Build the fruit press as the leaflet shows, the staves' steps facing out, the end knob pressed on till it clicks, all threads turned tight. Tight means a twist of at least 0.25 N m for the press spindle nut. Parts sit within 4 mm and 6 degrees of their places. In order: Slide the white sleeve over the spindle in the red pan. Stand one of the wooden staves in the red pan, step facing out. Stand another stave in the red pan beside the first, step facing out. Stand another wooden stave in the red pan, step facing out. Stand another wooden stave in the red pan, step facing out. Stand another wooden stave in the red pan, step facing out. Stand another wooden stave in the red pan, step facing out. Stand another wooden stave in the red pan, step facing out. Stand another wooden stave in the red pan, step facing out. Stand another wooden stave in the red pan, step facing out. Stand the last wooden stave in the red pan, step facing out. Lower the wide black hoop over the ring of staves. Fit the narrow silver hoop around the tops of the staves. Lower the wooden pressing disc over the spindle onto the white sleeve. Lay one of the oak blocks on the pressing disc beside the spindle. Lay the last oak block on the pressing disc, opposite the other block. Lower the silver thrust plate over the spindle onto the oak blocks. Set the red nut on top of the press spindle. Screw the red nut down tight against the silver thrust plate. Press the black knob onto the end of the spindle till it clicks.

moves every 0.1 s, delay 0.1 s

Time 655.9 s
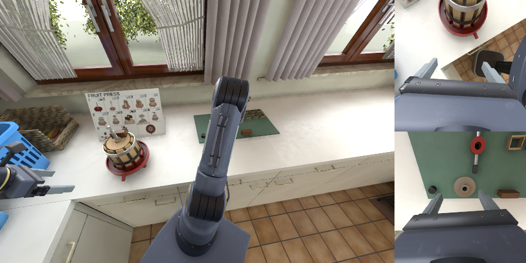C546 R540639406500600500597500522088e526550335 L382613300519591538589500455110e407547210 E441546

R567509497500499500500
R563507495
R560506495
R544506496
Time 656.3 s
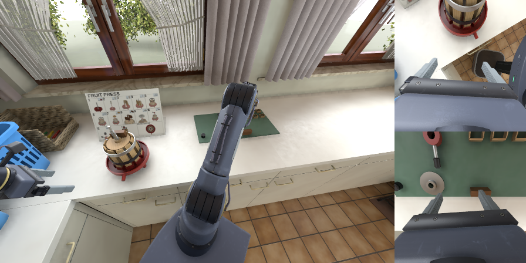C546 R569643405500600500597500523088e535557340 L382613300519591538589500455110e407547210 E441546

R528506496
R513508497501499499500
R504509498
R500507499500500500500
